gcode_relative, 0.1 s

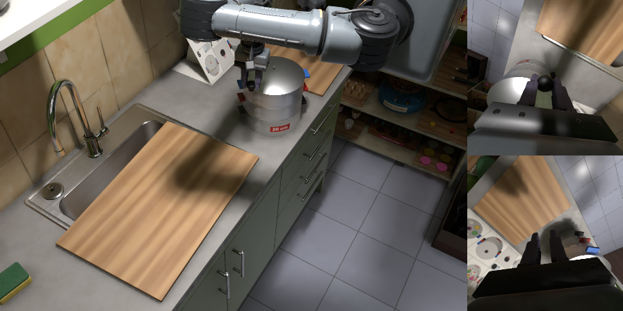R 380 -264 253, 0 0 -100, -91 41 0, 22. L 391 100 233, 1 0 -100, 96 27 1, 30. Base. Camera -164 1062 1138, 36 -56 -74, -85 -53 -1

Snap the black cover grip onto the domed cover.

T2 G91 G1 X-2.3 Y-26.2 Z13.6 A0.0 B0.0 C0.0 S0.0
